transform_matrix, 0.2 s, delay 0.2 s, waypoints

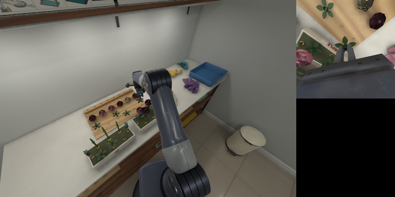R 638 142 125, 0 0 -100, 100 8 0, 14. Base. Camera 21 145 774, 68 -8 -72, -11 -99 0
matrix: -0.078 0.997 0.002 0.638 0.997 0.078 -0.004 0.142 -0.004 0.002 -1.000 0.125; gripper: 0.014
base: 0.000 0.000 0.000

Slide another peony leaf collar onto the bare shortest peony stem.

matrix: 0.168 0.986 -0.005 0.581 0.986 -0.168 -0.005 0.169 -0.005 -0.005 -1.000 0.195; gripper: 0.000
base: 0.000 -0.001 0.000
